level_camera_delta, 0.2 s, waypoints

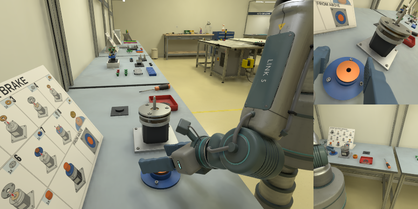R 29 321 438, -51 50 70, 79 -6 62, 76. Base. Camera 376, 0 38 92, 100 0 0

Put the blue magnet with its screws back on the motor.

R498520499500499500500 B500500500
